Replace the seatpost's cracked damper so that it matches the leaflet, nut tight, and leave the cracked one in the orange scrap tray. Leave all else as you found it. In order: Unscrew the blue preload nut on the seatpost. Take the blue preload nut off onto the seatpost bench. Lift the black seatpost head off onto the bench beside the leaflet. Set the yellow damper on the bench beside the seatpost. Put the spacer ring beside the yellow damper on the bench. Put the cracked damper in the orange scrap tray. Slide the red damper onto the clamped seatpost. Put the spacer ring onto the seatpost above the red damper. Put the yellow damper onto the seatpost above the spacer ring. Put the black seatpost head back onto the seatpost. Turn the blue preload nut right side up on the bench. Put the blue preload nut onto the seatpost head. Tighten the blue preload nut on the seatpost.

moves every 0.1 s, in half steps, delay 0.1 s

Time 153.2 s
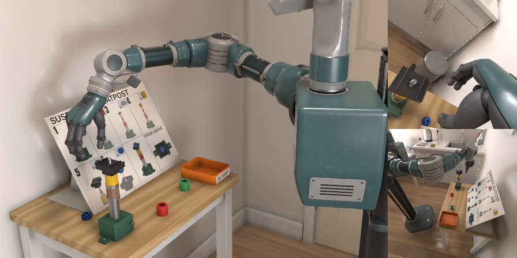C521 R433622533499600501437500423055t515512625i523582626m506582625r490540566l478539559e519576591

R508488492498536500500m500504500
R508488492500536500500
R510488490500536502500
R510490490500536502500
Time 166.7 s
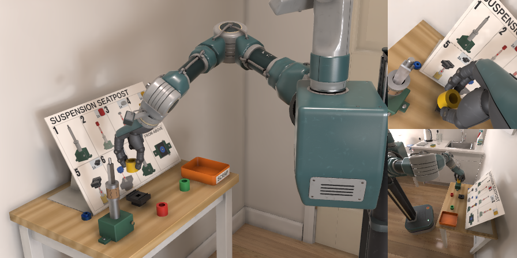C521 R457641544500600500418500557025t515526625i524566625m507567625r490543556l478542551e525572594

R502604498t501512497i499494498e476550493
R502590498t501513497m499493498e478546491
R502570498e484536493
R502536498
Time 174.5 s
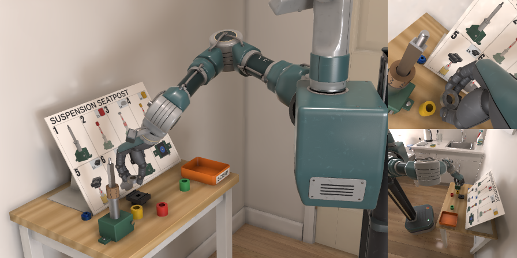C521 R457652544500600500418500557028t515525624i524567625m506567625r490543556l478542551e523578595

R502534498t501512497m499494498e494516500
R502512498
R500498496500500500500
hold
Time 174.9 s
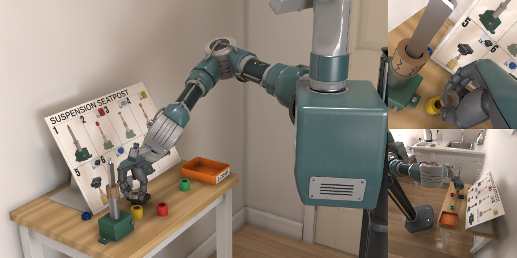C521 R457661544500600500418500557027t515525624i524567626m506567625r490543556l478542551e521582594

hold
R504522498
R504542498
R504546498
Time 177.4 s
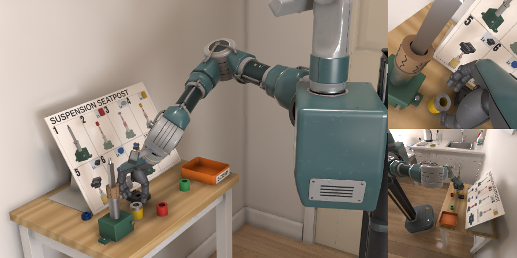C521 R457660543500600500418500557043t515518624i524576626m507576626r490541566l478539559e521581593

R478406461e487454479
R476408457e483456473
R476408457e483456471
R478408455e483454467
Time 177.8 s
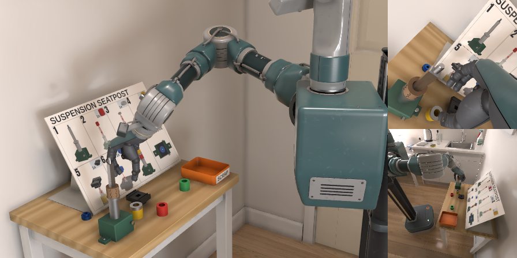C521 R452640536500600500418500557044t515517624i524576626m507576626r490541566l479539560e518571589

R478410457e483458467
R480422461e485464469
R483442467
R489480477
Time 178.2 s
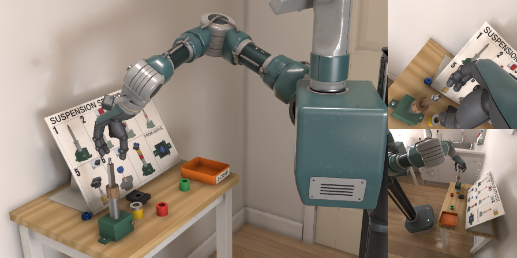C521 R448622527500600500418500557044t515517624i524576626m507576626r490541566l479539560e515562582

R495516486
R498552494
R500574496
R502584498e484536499
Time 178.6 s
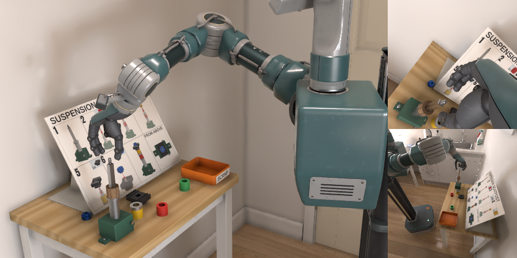C521 R446624524500600500418500557044t515517624i524576626m507576626r490541566l479539560e512563579

R502584498e486538501
R502574498e486536499
R502562498e488528497
R502534498e494518500
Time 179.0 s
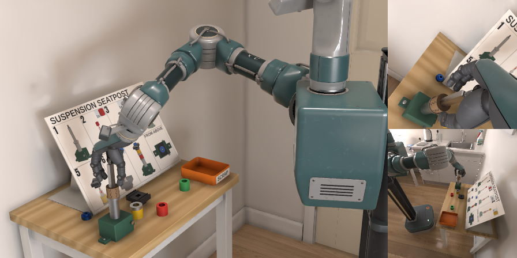C521 R446641524500600500418500557044t515517624i524576626m507576626r490541566l479539560e508571579

R502510496e498510502
Re500502502
hold
R502500498t500503500i500496500m500497500
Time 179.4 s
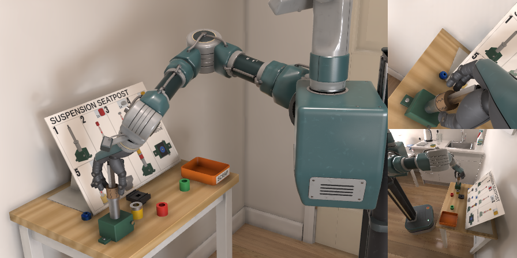C521 R446646524500600500418500557044t515517624i524576626m507576626r490541566l479539560e507573578

Rt500506500i500494500m500494500
Ri500494500
Rt500505500i500494500m500494500
Rt500504500i500494500m500494500
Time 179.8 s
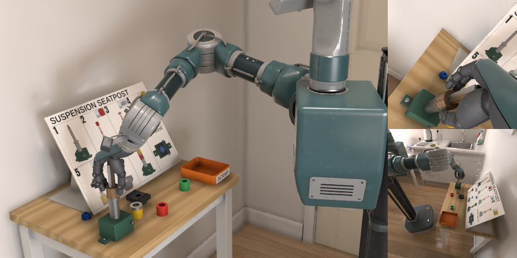C521 R446646524500600500418500557034t515522625i524571626m507571626r490541566l479539560e507573578

Rt500504500i500493500m500494500
Rt500500499i500496500m500494500
Rt500505499i499497499m500498499
Rt501512497i499497498m499497498r500500497l500500498
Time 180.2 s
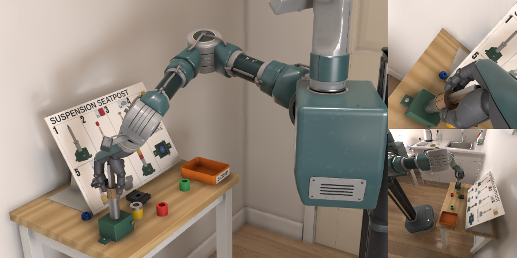C521 R446646524500600500418500557027t515522625i524565626m507565626r490541566l479539560e507573578

Rt501517496i499495498m499496497
R502494498t501515497r500500497l501500497
R502468498i499493498m500494498r500500497
R500438498t501513497r500500497l501500498
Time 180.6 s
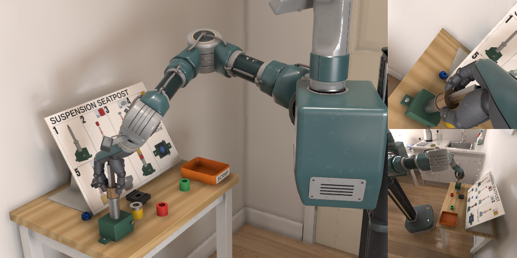C521 R446645524500600500418500557025t515525624i524565625m506566625r490540563l479539557e508572578

R500416498r500500497l500500498
R500408498e520454501
R500406498t501509498i499495499m500496498r500500497l500500498
R502410498l500501498
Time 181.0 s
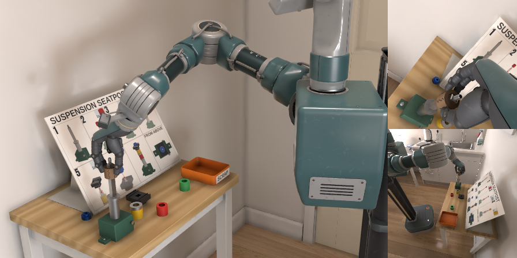C521 R446630524500600500418500557025t515525624i524565625m506566625r490540560l479539555e511565579

R508426506r500501498l500501498
R517450519r500501498l500501498
R534488540
R549520560e555512557
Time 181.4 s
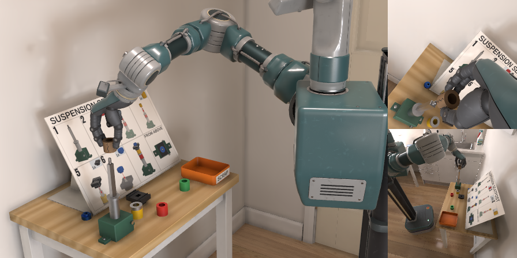C521 R448614526500600500418500557026t515525624i524565626m506566625r490541557l479541552e516559581

R559536573r499501499l500501499
R565540577
R565544577
R565542577
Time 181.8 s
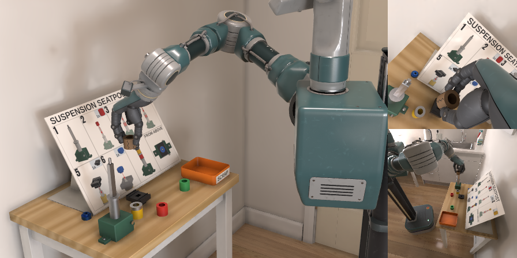C521 R459620541500600500418500557026t515525624i524565626m506566625r490542556l478542551e529564594

R563542577
R563542577e602548549
R565542577e608550539
R565540577500502498500
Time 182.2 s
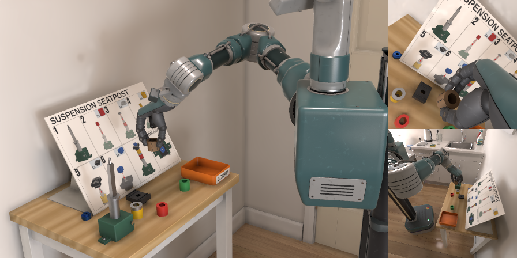C521 R472630559500600500418499557026t515525624i524565626m506566625r490542556l478542551e549574606

R563540577
R563542577500500500500
R565542577
R565542577t501511498i499494499m500495499r500501500
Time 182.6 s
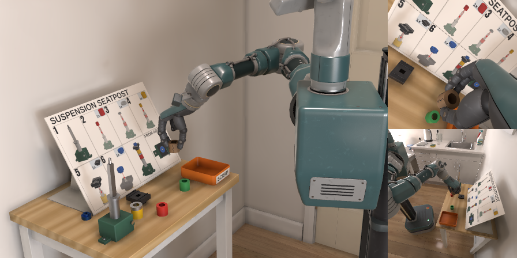C521 R485639576500600500418500557026t515525624i524565626m506566625r490542556l478542551e573587611

R563542577t501513497i499493498m500494498
R563542577
R559542573e598546464
R553544565e580540464
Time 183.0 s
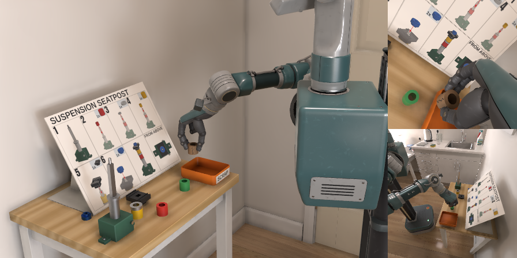C521 R498648593500600500418500557025t515525624i524565625m507566625r490543556l478542551e597599607

R536548542e549524474
R517548517e521506489
R504530504t501511498i499494499m499495499e508504496
Rt501509498i500495499m499496499e504504498
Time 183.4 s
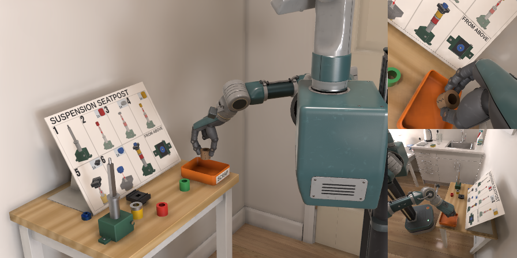C521 R506658603500600500418500558025t515525624i524565625m507566625r490543556l478542551e609604602

R500498498500500500500
hold
R500502498
R500518498
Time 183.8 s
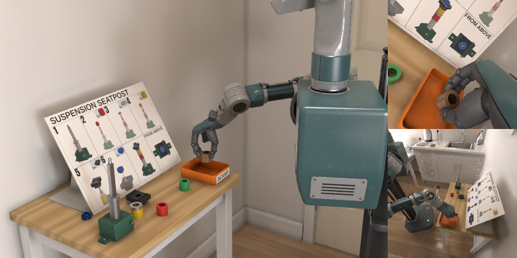C521 R506659603500600500418500557025t515525624i524565626m506566625r490543556l478542551e609605602

R498538500e494488506
R498548502e488478509
R498548500e481476511
R500538500e484480509
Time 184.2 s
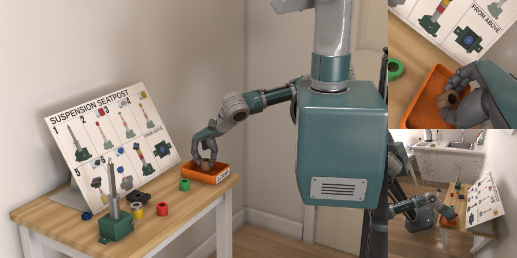C521 R505667604500600500418500557025t515525624i524565626m506566625r490543556l478542551e607602603

R500526498t501507499i499496499m500497499e486484507
R500512498t500502500i500499500m500499500e494492504
Rt500499500i500501500m500501500
Rt500499500i500502500m500502500
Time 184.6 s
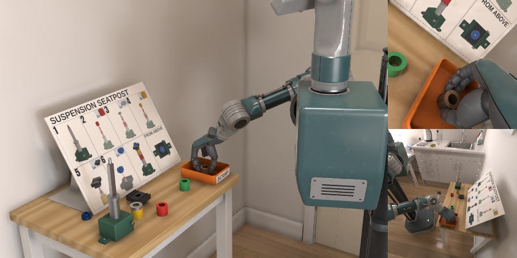C521 R505672604500600500418500557027t514524625i524565626m506566625r490543556l478542551e604599605

Rt500498500i500502500m500502500
Rt500498500i500503500m500503500
Rt500495500i500507500m500506500r500499501l500499501
Ri500508500m500506500r500497503
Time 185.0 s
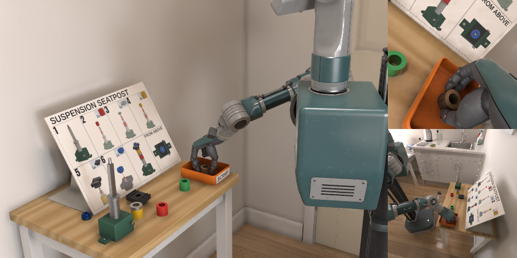C521 R505672604500600500418500557032t514522625i524569626m506570625r490543556l478542551e604599605

Rr500498506l501498505
Rt501499500i499502500l501499504
Rt501500500r500500503
Rr500500502l501499503
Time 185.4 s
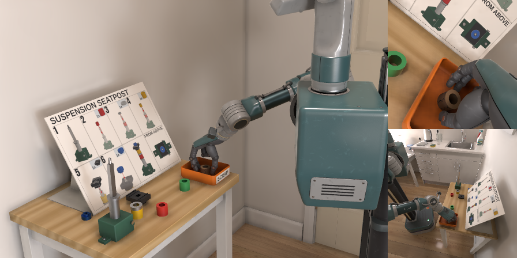C521 R505672604500600500418500557042t515518625i524575626m506575626r490540562l478540555e604599605

Rr500500502
Rr500500502l500499503
Rr500500502
R500494498r500500502
R500474498l500501501
R498452496t500499500i500501500m500502500
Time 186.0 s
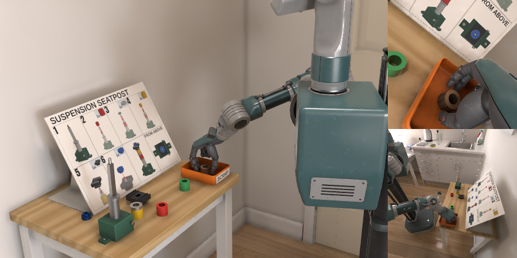C521 R505672604500600500418500558041t515519625i523575626m506575626r490540565l478538559e604599605

R495444486
R485450469
R470470447
R457486426
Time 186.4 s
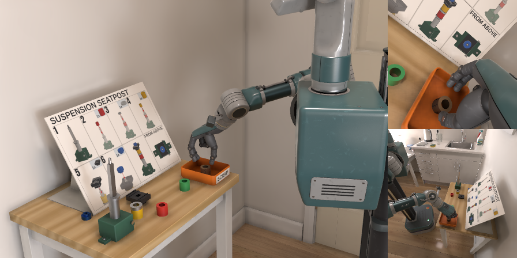C521 R504662601500600500418500557043t515518625i523576626m506577626r490540566l478539560e605599604

R452494414
R452496410
R452496410
R452494410
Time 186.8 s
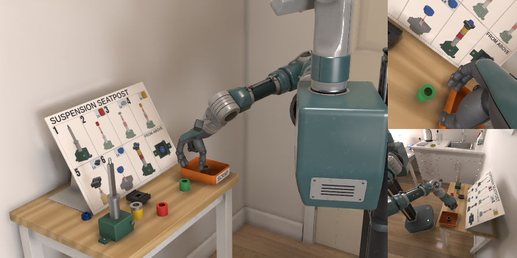C521 R494660584500600500418500557044t515518625i523576626m506577626r490540566l478539560e587595610

R452494410
R452496408e370464490
R452496410e365460476
R452492414
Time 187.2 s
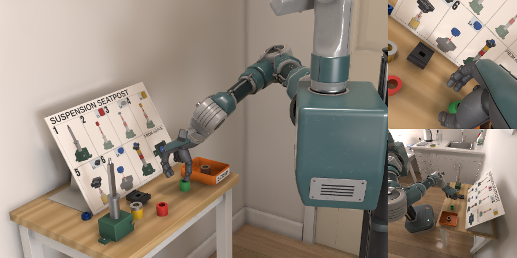C521 R484659565500600500418500557044t515518625i523576626m506577626r490540566l478539560e559589610

R460500420
R469510434
R482524459
R491534482
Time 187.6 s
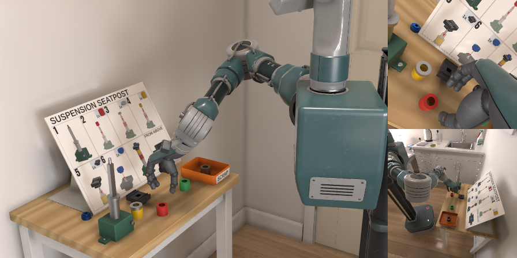C521 R475660549500600500418500557044t515518625i523576626m506577626r490540566l478539560e536586603

R500524494e488504493
Re498500498
hold
hold
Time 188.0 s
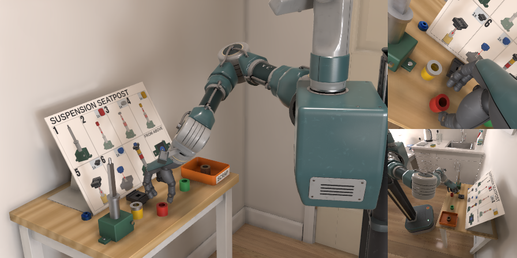C521 R474664546500600500418500557044t515518625i523576626m506577626r490540566l478539560e532587601

R500518500
R500536502
R500540502502498500500
R500534500
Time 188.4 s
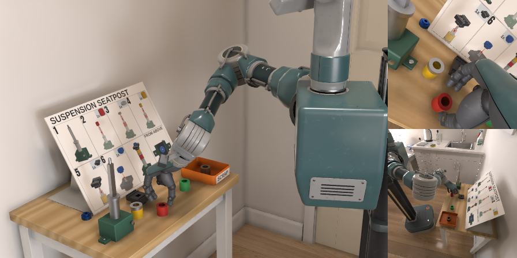C521 R474668547500600500418500557044t515518625i523576626m506577626r490540566l478539560e531589601

R502520498
hold
hold
Rt500503500i500496500m500497500
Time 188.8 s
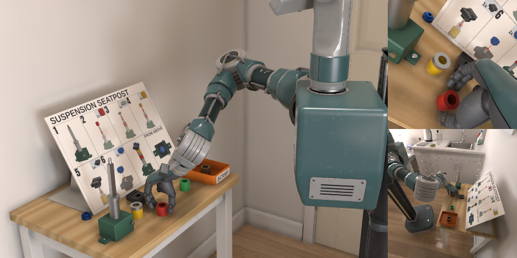C521 R474673547500600500418500557044t515518625i523576626m506577626r490540566l478539560e530592600

Rt500506500i500494500m500494500
Ri500494500
Rt500505500i500493500m500494500
Rt500504500i500493500m500494500
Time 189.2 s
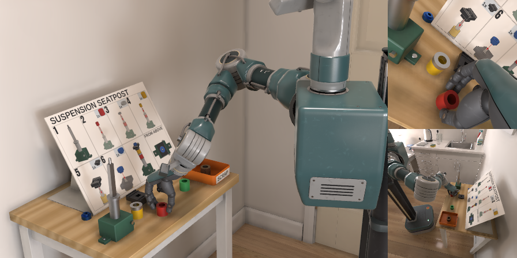C521 R474673547500600500418500557032t515523625i523570626m506571626r490540566l478539560e530592600

Rt500504500i500493500m500494500
Rt500500499i500498500m500494500
Rt500502499i500497499m500499499
Rt501508498i500495498m500498498r500500499l501500499
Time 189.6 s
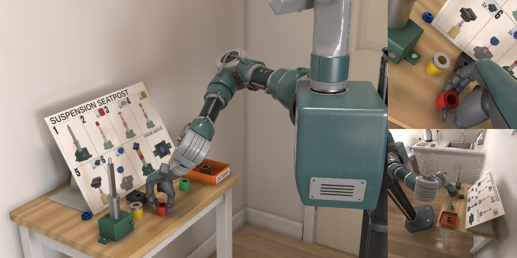C521 R474673547500600500418500557027t515523624i524565626m506565626r490540566l478539560e530592600

Rt501514497i499494498m500497498r500500497l501500497
R500494498t501514497i499493498m500496498
R500468498r500500497l501500497e508478504
R500436498m500495498r500500497e516466507
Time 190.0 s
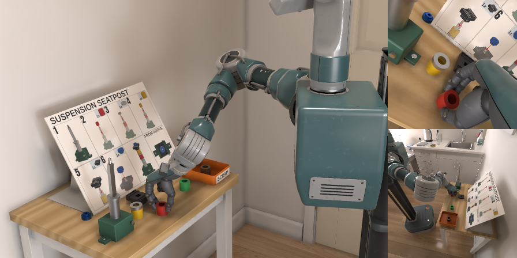C521 R474672547500600500418500557024t515525624i524564626m506565625r490540563l479539557e530592600

R500408498m500495499l500500498e524456509
R500394496t502513497r500500497l500500498e528452511
R494386492500502500500t502514497i498492498l500500498e518450503
R489388487r500501497l500501498e512452501
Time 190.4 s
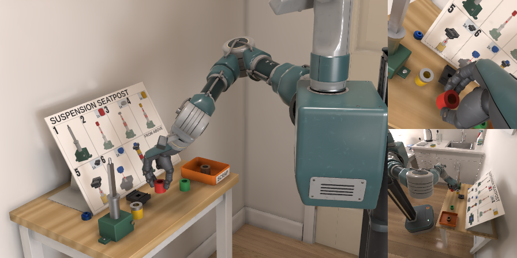C521 R474652547500600500418500557024t515525624i524564626m506565625r490540560l479539554e534583602

R479392481m500494498l500501498e498450490
R469396475e485450481
R456406462r500501499l500501499e465452468
R444418451500500500500e452454458
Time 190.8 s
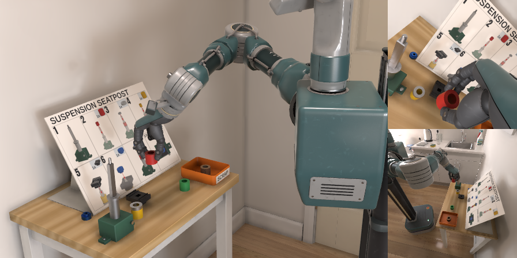C521 R467627542500600500418500557024t515526624i524565626m506565625r490541557l478541552e531569597

R433434443e440460447
R427448439r499501499l500501499e437468441
R429458441e441474439
R438470447
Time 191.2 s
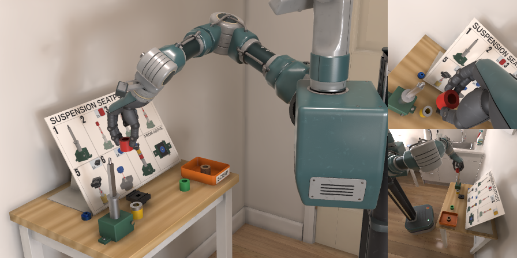C521 R454617531501600500418501557024t515526624i524565626m506565625r490542556l478542551e521563588

R460494464
R479518481
R492520494
R500508496
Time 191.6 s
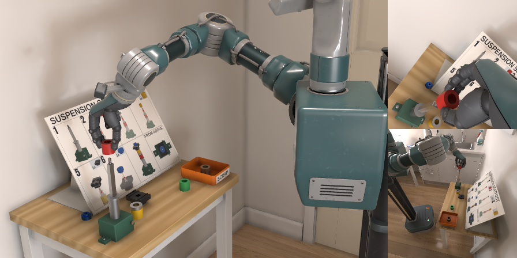C521 R446617524501600500418501557024t515526624i524565626m506565625r490542556l478542551e513562580

hold
hold
hold
hold
R502508498
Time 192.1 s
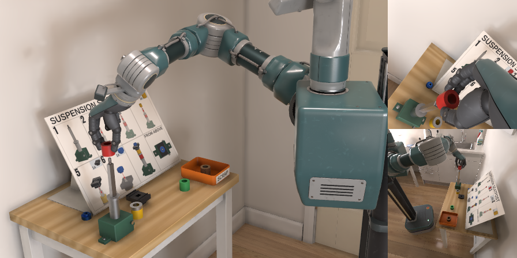C521 R446617524500600500418500557024t515526624i524565626m506565625r490542556l478542551e513562579

R504518498
R504526498
R502526496
R502524496
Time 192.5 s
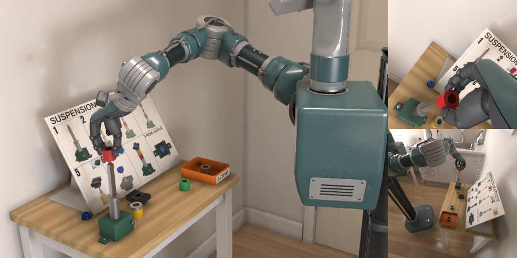C521 R446621524500600500418500557024t515526624i524565626m506565625r490542556l478542551e512564580

R502518496
R502510498
hold
hold
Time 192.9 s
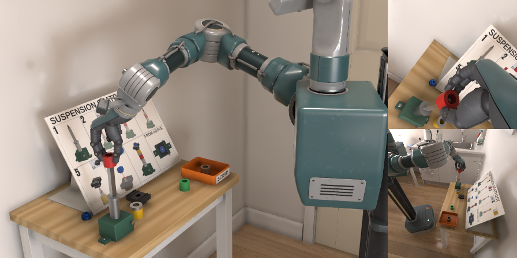C521 R446624524500600500418500557024t515526624i524565626m506565625r490542556l478542551e511566580

hold
R502520498
R502544498e494514500
R502560498
R502560496
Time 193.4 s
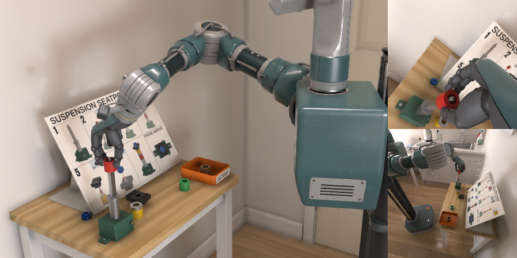C521 R446629524500600500418500557024t515526624i524565626m506565625r490542556l478542551e511567580

R502562498
R502558498
R502544498
R502530498t501510498i499494498m500496498r500501500
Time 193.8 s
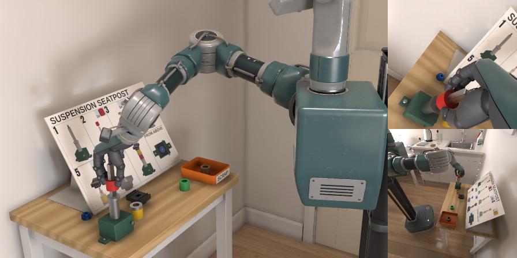C521 R446642524500600500418500557024t515526624i524565626m506565625r490542556l478542551e508574580

R502514498t500503499i500498499m500499499
Rt500499500i500501500m500501500r500499500
R502502498t500499500i500502500m500501500r500499500
Rt500499500i500502500m500502500
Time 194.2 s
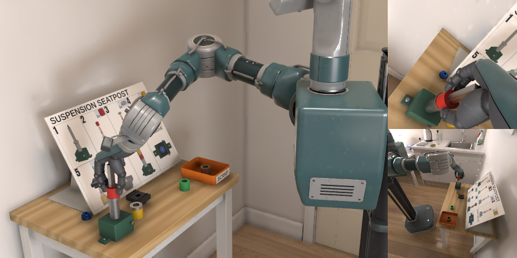C521 R446646524500600500418500557026t515524624i524565626m506566625r490542556l478542551e508576580

Rt500498500i500502500m500503500
Rt500495500i500507500m500507500r500500501l500499501
Rt500494500i500508500m500507500r500498503
Rt500497500r500499506l501498505
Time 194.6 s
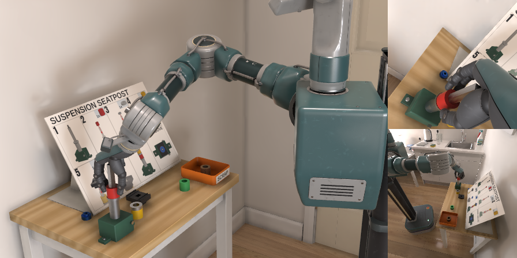C521 R446646524500600500418500557033t515522624i524569626m506570625r490542556l478542551e508576580

Rr500499504l501499503
Rr500500503l501499505
Rr500500502l500499504
Rr500500502l500499504
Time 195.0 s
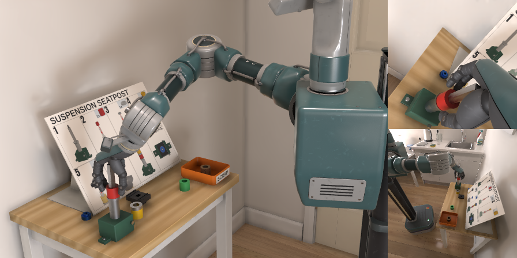C521 R446646524500600500418500557041t514519624i524575626m506575625r490540562l478540555e508576580

Rr500500502l500500502
Rr500500502
R500494498r500500502
R500470498e504480498
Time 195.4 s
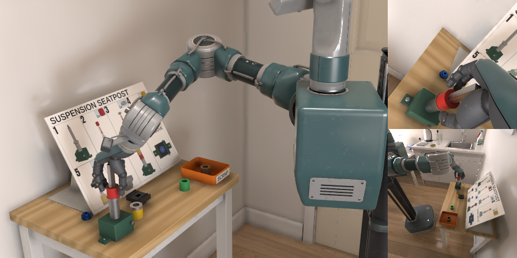C521 R446646524500600500418500557041t514519624i524575626m506575625r490540565l478539559e508576580

R500442498
R502420496
R502412496
R500410498e516460501
